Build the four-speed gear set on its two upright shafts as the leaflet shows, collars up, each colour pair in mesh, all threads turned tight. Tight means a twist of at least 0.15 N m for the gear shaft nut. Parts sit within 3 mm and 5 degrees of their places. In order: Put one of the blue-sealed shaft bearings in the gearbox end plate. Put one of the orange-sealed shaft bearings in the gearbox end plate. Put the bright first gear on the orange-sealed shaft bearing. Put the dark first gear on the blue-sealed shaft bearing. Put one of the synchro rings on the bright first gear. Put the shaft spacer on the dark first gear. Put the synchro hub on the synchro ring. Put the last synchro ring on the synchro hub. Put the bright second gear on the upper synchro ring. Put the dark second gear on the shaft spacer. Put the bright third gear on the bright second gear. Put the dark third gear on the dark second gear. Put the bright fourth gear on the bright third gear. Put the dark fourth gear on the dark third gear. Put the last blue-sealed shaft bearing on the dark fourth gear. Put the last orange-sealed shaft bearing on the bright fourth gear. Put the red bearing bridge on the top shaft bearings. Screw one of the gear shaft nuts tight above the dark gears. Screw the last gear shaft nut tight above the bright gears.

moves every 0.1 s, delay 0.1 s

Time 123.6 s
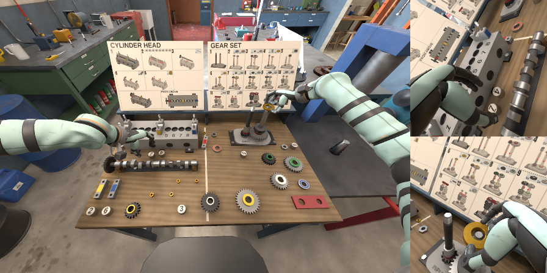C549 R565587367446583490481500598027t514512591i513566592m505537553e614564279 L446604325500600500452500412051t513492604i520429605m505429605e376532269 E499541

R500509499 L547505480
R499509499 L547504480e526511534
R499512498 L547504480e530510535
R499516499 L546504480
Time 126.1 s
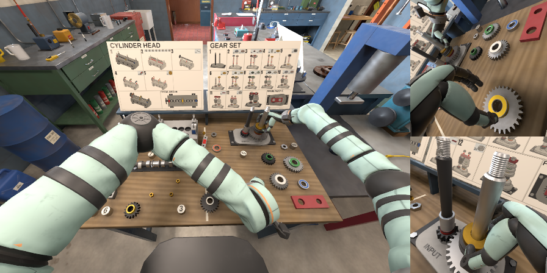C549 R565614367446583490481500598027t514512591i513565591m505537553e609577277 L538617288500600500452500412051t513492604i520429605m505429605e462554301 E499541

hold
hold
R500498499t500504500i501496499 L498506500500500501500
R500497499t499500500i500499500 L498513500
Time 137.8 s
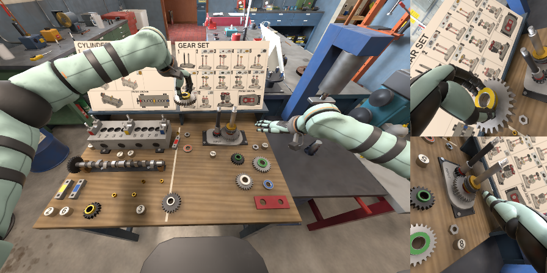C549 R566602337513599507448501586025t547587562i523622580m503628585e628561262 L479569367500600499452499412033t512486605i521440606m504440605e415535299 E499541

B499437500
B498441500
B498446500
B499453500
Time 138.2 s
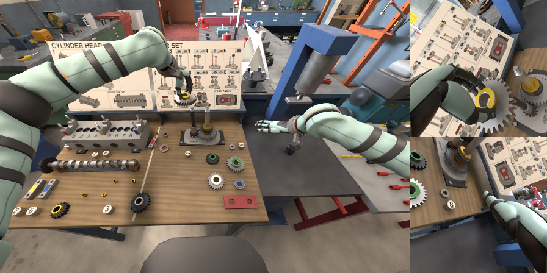C549 R565602338512599507448501586025t547587562i523622580m503628585e626561262 L479569367499600499452499412033t512486605i521440606m504440605e413535299 E499541

L496496497 B499462500
B499473500
B500483500
hold
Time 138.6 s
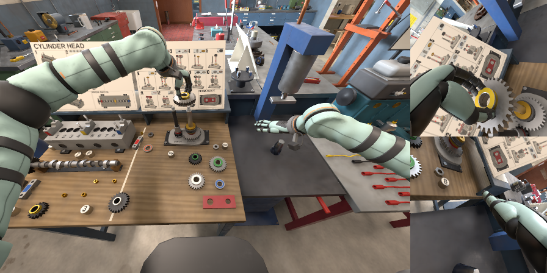C549 R565602338512599507448500586025t547587562i523622580m503628585e623561263 L478569367499600500452499412033t512486605i521440606m504440605e410535299 E499541

hold
hold
hold
hold
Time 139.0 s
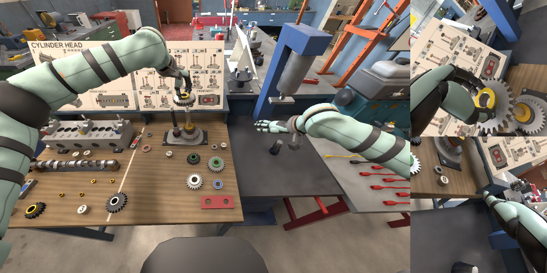C549 R566601338513599507448501586025t547587562i523622580m503628585e625561262 L479569367500600499452499412033t512486605i521440606m504440605e412535299 E499541

hold
hold
hold
hold
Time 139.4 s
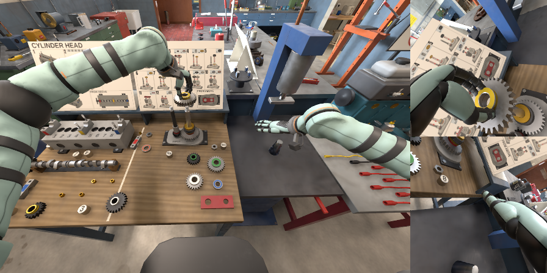C549 R566602338512599507448501586025t547587562i523622580m503628585e624561262 L479569367499600499452499412033t512486605i521440606m504440605e411535299 E499541

L499502499
L501508499
L501509499
L500506499501500499500
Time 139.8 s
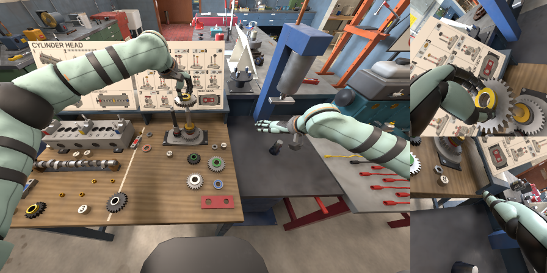C549 R566602338513599507448501586025t547587562i523622580m503628585e625561262 L479572367500600499452499412033t512486605i521440606m504440605e412537299 E499541

L500502499
hold
hold
hold
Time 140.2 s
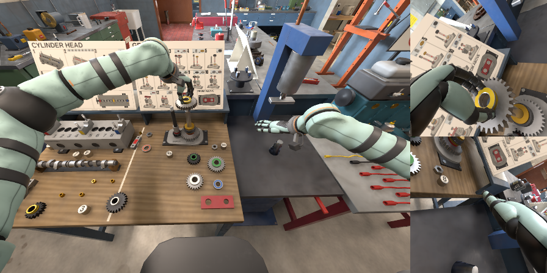C549 R566602338513599507448501586025t547587562i523622580m503628585e625561262 L479574368500600500452500412033t512486605i521440606m504440605e411538299 E499541

hold
R485499499501500501500 L500502499
R469499499503500502500 L500507499
R458501499504499502500 L499509499t503464487i497524492m501516494
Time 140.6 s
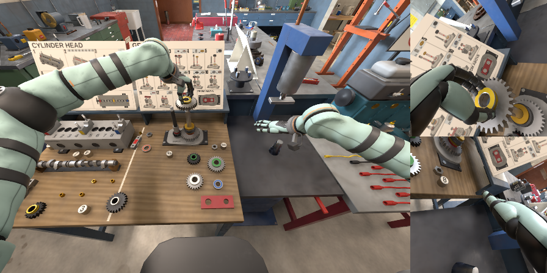C549 R561602338512599508448499586025t547587562i523622580m503628585e622564266 L480576368500600500452500412033t512486605i521440606m504440605e411539300 E499541

R451503499505499502500 L499508499
R448506498505499503500 L499507498
R448509498505499503500 L499507498
R448512498505499503500 L499507498
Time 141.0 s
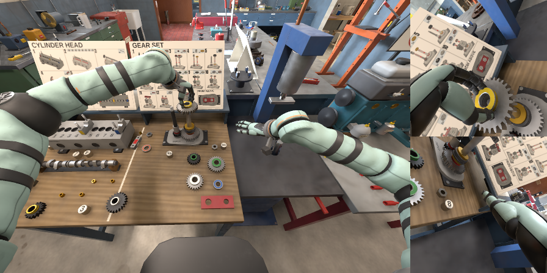C549 R540605338508599515448492585025t547587562i523622580m503628585e611575276 L480581368500600500452500412032t509486604i522441606m507440605e411542299 E499541

R448513499505499504500 L500507498t507463486m498516494
R449513499505499504500 L500508498
R451513498506499503500 L499511498t509463487
R455512498505499503500 L499518498
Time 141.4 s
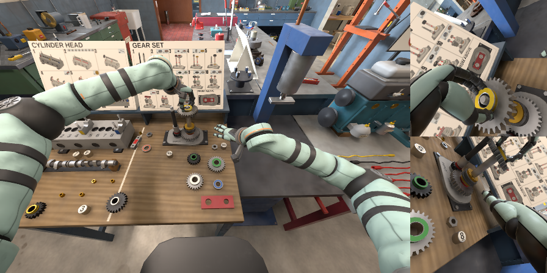C549 R517611339503598522447483583025t547587562i523622580m503628585e594587283 L480586368500600500452500412032t509486604i523441606m506440606e411545299 E499541

R460511499504499503500 L499524498
R470507503504500502500 L500522498
R479504506 L500517498t506463486i495524491
R486502508 L500508498
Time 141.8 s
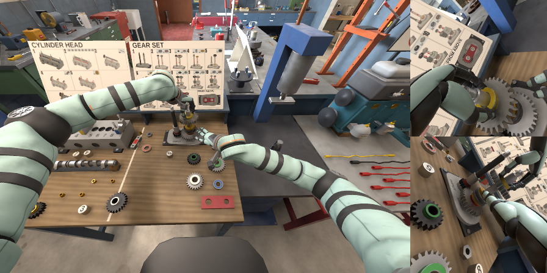C549 R501616340500596527447477582025t547587562i523622580m503628585e582593286 L480597368500600500452500412033t512486605i522441606m506441605e412551299 E499541

R491500510
R493498511
R494498511
R496498507m500504496
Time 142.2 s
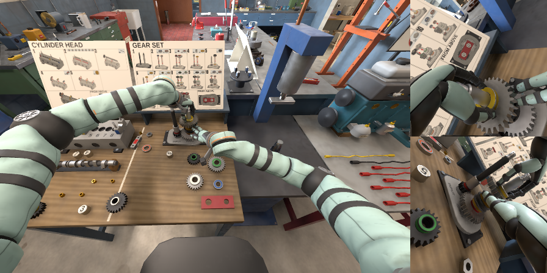C549 R497617345500596527447477582023t547587562i523622580m505625589e578592288 L479599368500600500452500412033t514486605i522440606m505441605e411551299 E499541

Ri500499501m499505495
R500496500m499506494
hold
L501499497t502471492i496519494m500511496
Ri499501499m498505494 L501498497t501490499i498507499m500504499
Lt500501500i500499500m500499500
Ri499501498 L500497498t500501500i501499500m500499500
